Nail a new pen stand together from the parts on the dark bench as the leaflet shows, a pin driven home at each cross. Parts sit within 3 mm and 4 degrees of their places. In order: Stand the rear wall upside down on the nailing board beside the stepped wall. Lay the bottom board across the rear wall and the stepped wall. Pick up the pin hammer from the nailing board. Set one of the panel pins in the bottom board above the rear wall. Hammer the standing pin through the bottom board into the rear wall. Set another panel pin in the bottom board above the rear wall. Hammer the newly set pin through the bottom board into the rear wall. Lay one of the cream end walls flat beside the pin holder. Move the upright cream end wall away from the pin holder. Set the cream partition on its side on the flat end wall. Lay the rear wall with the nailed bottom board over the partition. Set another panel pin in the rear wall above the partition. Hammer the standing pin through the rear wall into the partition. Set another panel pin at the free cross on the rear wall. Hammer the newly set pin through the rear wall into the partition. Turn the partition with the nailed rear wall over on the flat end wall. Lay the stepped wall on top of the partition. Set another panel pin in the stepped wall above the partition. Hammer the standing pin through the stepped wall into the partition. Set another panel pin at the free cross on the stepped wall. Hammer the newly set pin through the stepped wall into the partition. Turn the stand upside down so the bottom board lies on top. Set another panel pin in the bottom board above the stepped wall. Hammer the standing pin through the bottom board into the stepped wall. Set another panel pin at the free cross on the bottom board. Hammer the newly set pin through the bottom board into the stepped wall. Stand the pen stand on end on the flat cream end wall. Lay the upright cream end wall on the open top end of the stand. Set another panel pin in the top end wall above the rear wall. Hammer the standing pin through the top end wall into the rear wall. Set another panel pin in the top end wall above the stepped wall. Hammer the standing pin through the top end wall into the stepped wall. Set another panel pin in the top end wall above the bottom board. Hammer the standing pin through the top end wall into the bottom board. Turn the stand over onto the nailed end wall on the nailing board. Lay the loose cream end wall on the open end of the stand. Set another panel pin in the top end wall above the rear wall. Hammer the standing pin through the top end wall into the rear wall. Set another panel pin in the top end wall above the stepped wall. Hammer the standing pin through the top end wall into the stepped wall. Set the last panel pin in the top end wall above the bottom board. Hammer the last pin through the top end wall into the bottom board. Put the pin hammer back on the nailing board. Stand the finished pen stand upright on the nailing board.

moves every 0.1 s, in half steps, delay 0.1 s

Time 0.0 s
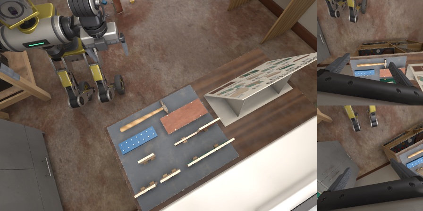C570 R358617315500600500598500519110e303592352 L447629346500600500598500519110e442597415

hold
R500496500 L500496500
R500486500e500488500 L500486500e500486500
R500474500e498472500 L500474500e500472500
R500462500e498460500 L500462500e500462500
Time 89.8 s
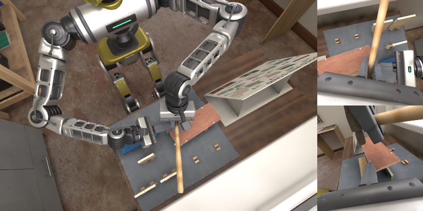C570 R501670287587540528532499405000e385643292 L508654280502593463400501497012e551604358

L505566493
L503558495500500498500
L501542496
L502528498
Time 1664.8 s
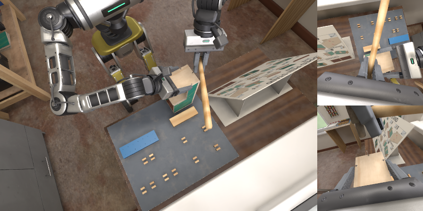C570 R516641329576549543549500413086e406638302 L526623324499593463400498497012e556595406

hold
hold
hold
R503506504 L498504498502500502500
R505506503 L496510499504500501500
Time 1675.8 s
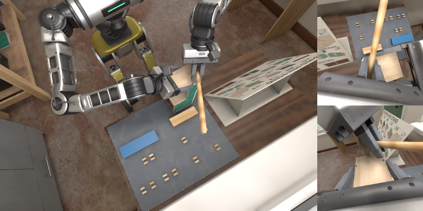C570 R517641330577548543549499413086e407638302 L526637324499592460400498497013e559602409

L500488492494500499500
L506612501
L505538503
L493414504e488452490
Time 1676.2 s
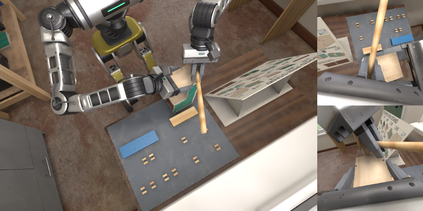C570 R517641330577548543549499413086e407638302 L526637324499592460400498497012e559602409

L500488492e498488502
L506610501
L507538503
L493402504
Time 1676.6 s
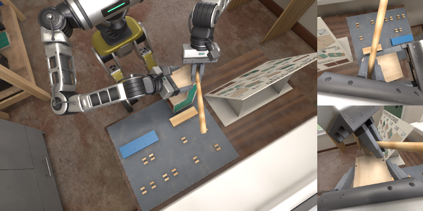C570 R517641330577548543549499413086e407638302 L526637324499592460400498497012e559602409

hold
L494490499
L504560497
L505570495
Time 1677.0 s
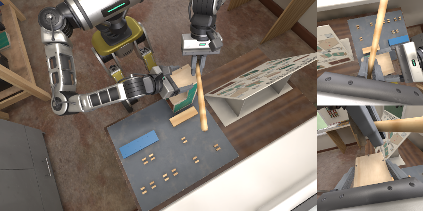C570 R517641329577547543549500413086e407638302 L525628323499591459400498497012e557597407

L502550498
L500530500
L500514500
hold
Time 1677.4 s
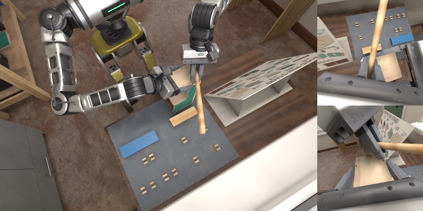C570 R517641329577548543549500413086e407638302 L525637323499591459400498497012e558602408

hold
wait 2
L500492500
L500470502498500500500
L498438500496500501500
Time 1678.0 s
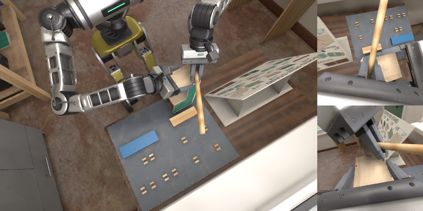C570 R517641329577547543549500413086e407638302 L525637323499592460400498497012e558602408

L498424502496500501500
L498434502e495466503
L498454502498500498500
L500476500
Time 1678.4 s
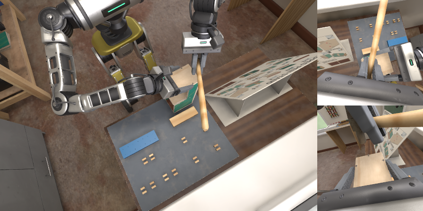C570 R517641329577547543549500413086e407638302 L525623323499590457400498497012e557596408

L502510500
L510608498
L514672497
L504544499500500502500
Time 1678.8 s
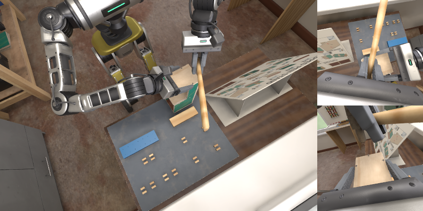C570 R517641329577547543549500413086e407638302 L526629323500590457400499497012e558598409

L493412506
L501486494e501494506
L506612501e511544514
L504538501
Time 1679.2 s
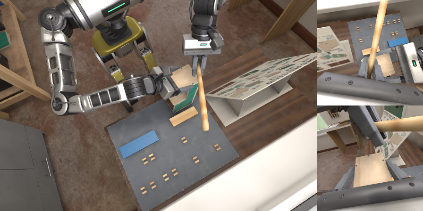C570 R517641329577547543549500413086e407638302 L526630323500590456400498497012e558599409

L495412503
L500486492
L506612501
L504538501
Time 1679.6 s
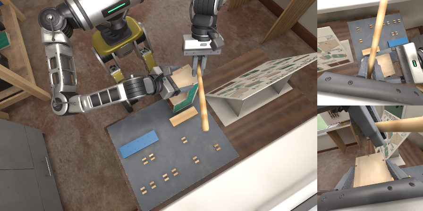C570 R517641329577547543549500413086e407638302 L526630323500590456400498497012e558599409

R502502498500500500500 L501502496498500500500
hold
hold
hold
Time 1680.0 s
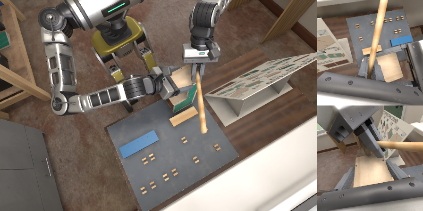C570 R517641329577547543549500413086e407638302 L526637323499590456400498497012e559603410

hold
R502504500 L497500495
R502508500 L494498491498500502500
L494504493
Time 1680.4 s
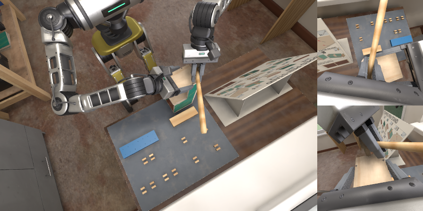C570 R517641329577547543549500413086e407638302 L526637322499590456400498497012e559603409

L499510496
L500512500
R502508500
hold
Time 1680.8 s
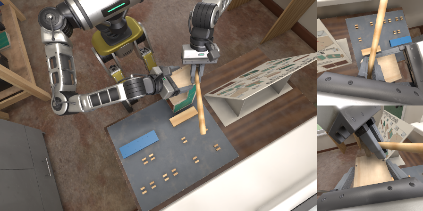C570 R517641329577547543549500413086e407638302 L525637322499590456400497497012e559603409

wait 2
L502514498
L502518498
L502528498
L504538497
L503546495
L505552495
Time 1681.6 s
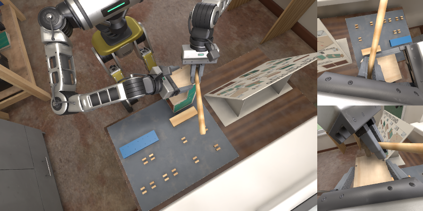C570 R517641329577547543549499413086e407638302 L525637322499590456400497497012e559603408

L505552495
L505552495
hold
hold
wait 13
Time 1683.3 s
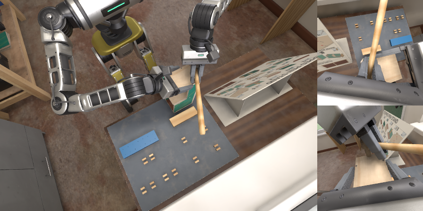C570 R517641329577547543549499413086e407639302 L525637322499590457400497497012e559603408

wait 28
L503548495
L503536495
L501524496
L502516498
L500510498
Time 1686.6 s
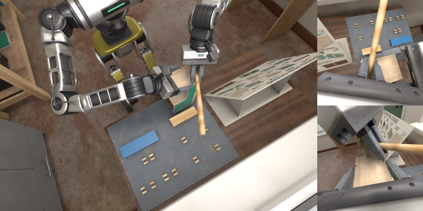C570 R517641329577547543549500413086e407639302 L525637322499590457400497497012e559603408

L500508498
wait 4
L500514498
L502518498
L502528498
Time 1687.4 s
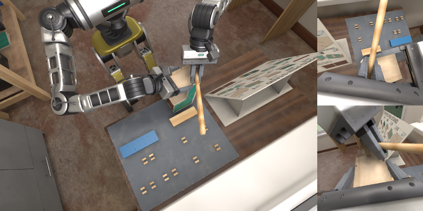C570 R517641329577547543549500413086e406639302 L525637322499590456400497497012e559603409

L503538495
L503546495
L503552495
L505552495
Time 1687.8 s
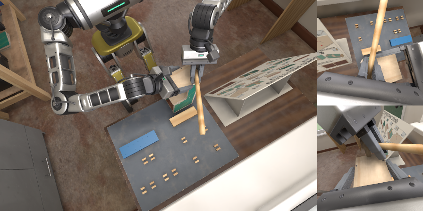C570 R517641329577547543549500413086e407638302 L525637322499590457400497497012e559603408

hold
hold
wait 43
L503538495
L501526496
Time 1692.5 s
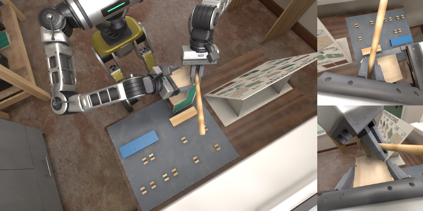C570 R517641329577547543549500413086e407639302 L525638322499590457400497497012e559603408

L501516496
L500510498
L500510498
L500510498
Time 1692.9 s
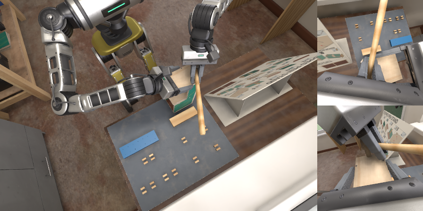C570 R517641329577547543549500413086e406639302 L525637322499590456400497497012e559603408

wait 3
L500514498
L502518498
L502528498
L503538495
L503546495
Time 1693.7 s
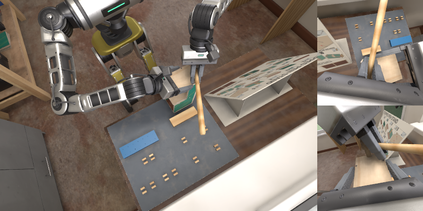C570 R517641329577547543549500413086e406639302 L525637322499590456400497497012e559604408

L505552495
L505554495
hold
hold
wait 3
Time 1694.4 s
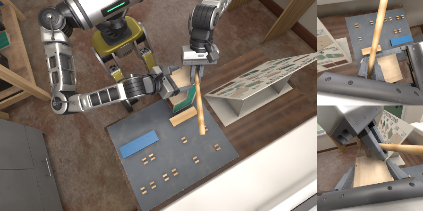C570 R517641329577547543549500413086e407639302 L525638322499590457400497497012e559604408

hold
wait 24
L505550493
L503538493
L501526496
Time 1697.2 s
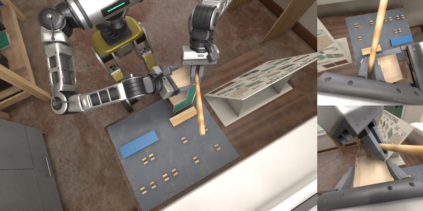C570 R517641329577547543549500413086e407639302 L525638322499590457400497497012e559604408

L501518496
L500512498
L500510498
hold
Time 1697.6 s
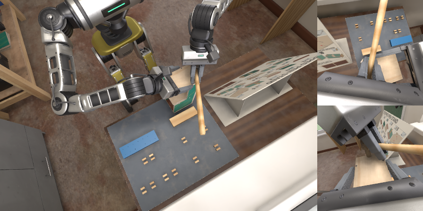C570 R517641329577547543549500413086e406639302 L525637322499590457400497497012e559604408

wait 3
L500514498
L502520498
L502528498
L503538495
L503546495
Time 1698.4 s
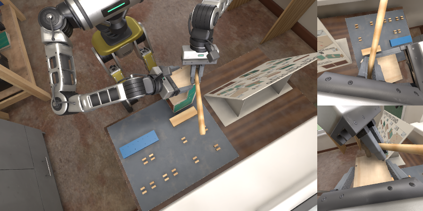C570 R517641329577547543549500413086e406639302 L525637322499590456400497497012e559604408

L505552495
L505554495
hold
hold
hold
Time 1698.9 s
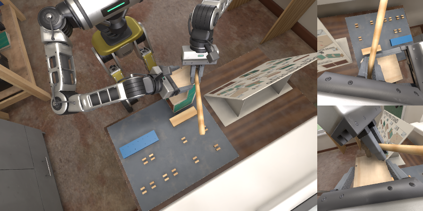C570 R517641329577547543549500413086e407638302 L525638322499590457400497497012e559604408

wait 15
L505550493
L503540493
L503528495
L501520496
L500512498
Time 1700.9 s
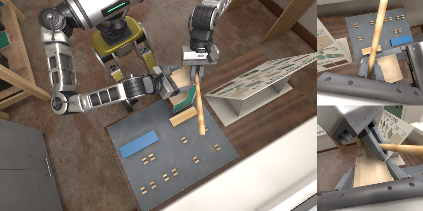C570 R517641329577547543549500413086e407639302 L525638322499590457400497497012e559604408

L500512498
hold
hold
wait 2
R502502500500500500500
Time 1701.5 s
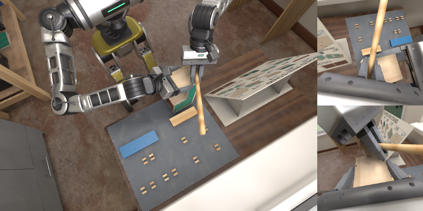C570 R517641329577547543549500413086e406639302 L525637322499590456400497497012e559604408

hold
hold
hold
R502502498500500500518
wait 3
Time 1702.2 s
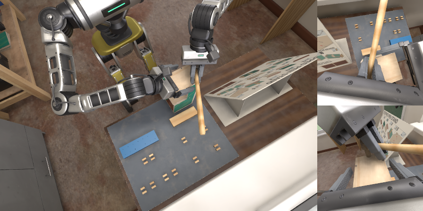C570 R517641329577547543549500413104e406639302 L525637322499590456400497497012e559604408

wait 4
R497494496 L500504498
R486478493 L497482496
R470460484 L487456488496498503500
R449448471 L462436473498494509500
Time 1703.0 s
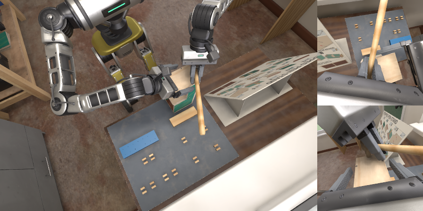C570 R516639328577547543549500413104e406638302 L525637322498590456400497497012e559604408

R431448461500502500460 L436444456498492513500
R416456450501510496460 L419466441497490517500
R409466445504516491460 L409486435498488519500
R407472441505522487465 L406492431498488521500
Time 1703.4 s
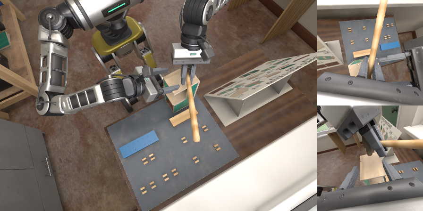C570 R502628320579546540546499411064e393633300 L513626313493589454401488492012e553599397

R407474441505524487500 L406492431496488519500
R409474443505524487500 L409494435496488519500
R418476449505520487500 L419494443496490519500
R437484460504516489500 L438494455497492515500
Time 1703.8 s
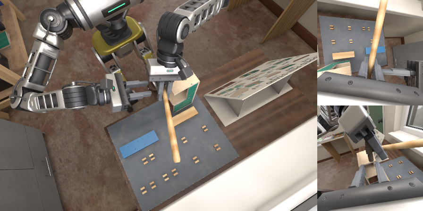C570 R482622308589536527530499405029e369632306 L494625298485586452405474483012e541598382

R460490473503510493500 L461496471498494509500
R483496489 L483498487
R495500497500502500500
hold
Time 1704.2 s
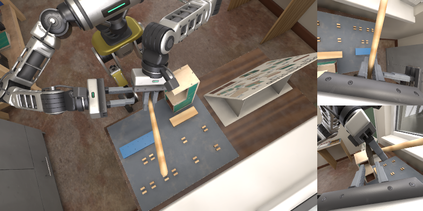C570 R472620301593531521522500402029e358630311 L484624291480584450408467480012e534598376

hold
hold
hold
R501498504
R499498504
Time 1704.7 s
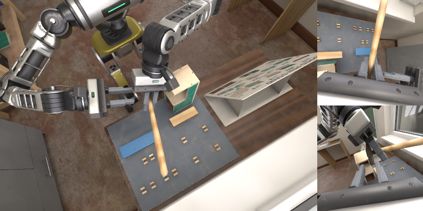C570 R472620301593531520521500402029e358630311 L484624291480584450408466480012e534598376

hold
hold
hold
R515508501
R529516502500500498500
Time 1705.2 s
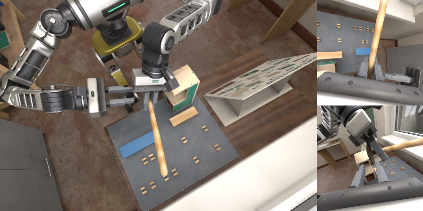C570 R472620302593531520521500402029e357629311 L484624291480584450408467480012e534598376

R540520504
R542518508500500498500
R538514507 L498498500
R530510506
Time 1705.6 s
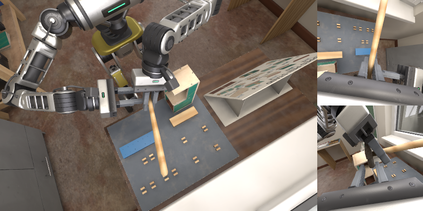C570 R480623303593530520522500402029e364633309 L484624291480584450408467480012e534598376

R517506503
hold
hold
R498500500500500500471
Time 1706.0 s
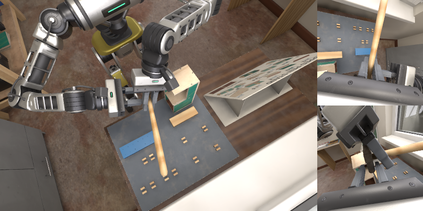C570 R484625304593530520521499402029e367635307 L484624291480584450408467480012e534598376

hold
hold
hold
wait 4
L504500497500500500518
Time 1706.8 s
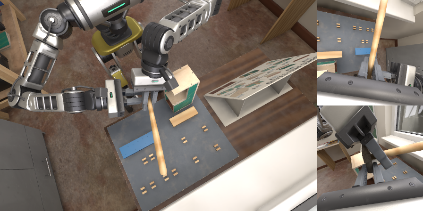C570 R484625303593530520521499402017e367634307 L484624292480585450408467480012e534598376

hold
hold
hold
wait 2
L501490506
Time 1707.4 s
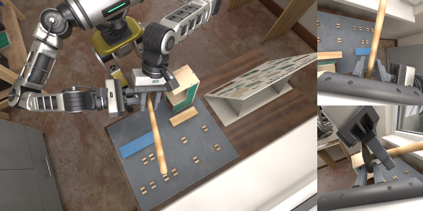C570 R484625304593530520521500402017e367634307 L484624291480585450408466480030e534598376

L506472517
L511456526
L515448534
L525452542
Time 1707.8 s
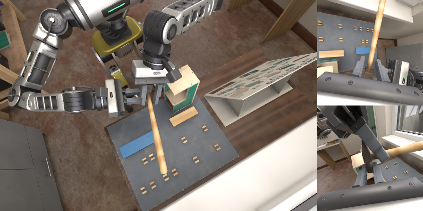C570 R484625304593530520521500402017e367634307 L486617295480585450408467480030e535596378

L539462551
L557472560
L572476573
R498500498503506504500 L577476580
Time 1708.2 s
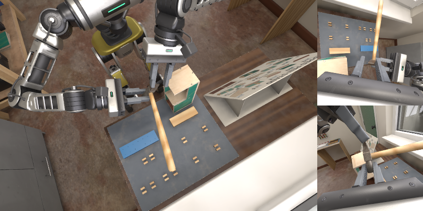C570 R484625304593530520522500402018e367634307 L495610307480584450408466480030e543593386

R494504501507516515500 L577476580
R491510504512526528500 L576476581
R487514507516532538500 L576476581
R483516506519538543500 L577476580e536506585
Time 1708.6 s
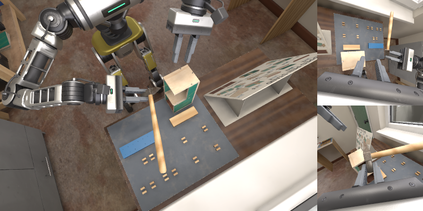C570 R482627304590543510507509401017e366630306 L512604324480584450408466480030e554594402

R480518504519542545500 L577476578e530506586
R481516506519542543500 L577476578
R481516508521540543500 L577476580
R480516510521540545500 L577476578
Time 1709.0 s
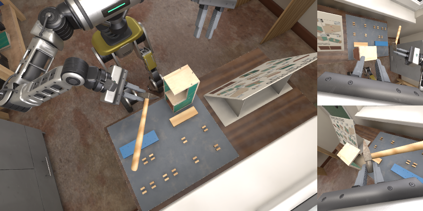C570 R478630305572569494473520406017e372623302 L528599341480584450408466480030e561596420

R478514511521540545500 L575476577
R476514511519540545500 L564480567
R476514511519540545500 L549486549
R477514515519540543500e560464492 L528490529e500502512
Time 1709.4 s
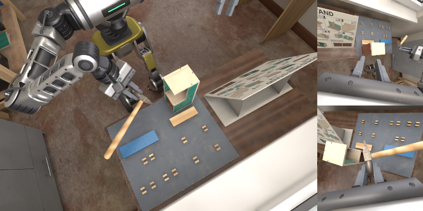C570 R473634308542590489440518422017e386616298 L543594357480584450408466480030e563598434

R479514517521538543500e548450496 L513496512e498496513
R483530518519536541500e541448500 Le499496504
R494556522516534538500e541464502
R509582523511524526500e537492501
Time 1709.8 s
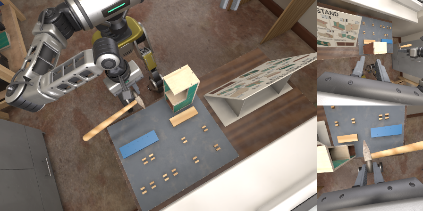C570 R470639311509599495417505445017e396607297 L545594359480584450408466480030e562598437

R522596520507512513500
R528604519
R532606518
R532604518
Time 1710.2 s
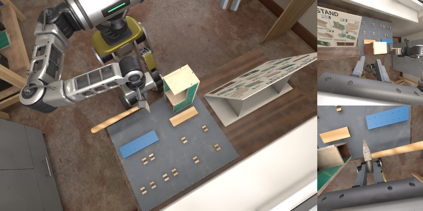C570 R474661315500600500412500452017e404610297 L545594359480585450408467480030e563598437

R530604516
R527604515
R523604512
R516590509
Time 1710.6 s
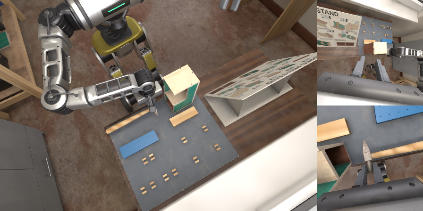C570 R480684319500600500412500452017e411621299 L545594359480585450408467480030e563598437

R511566506
R507538503
R504518501
hold
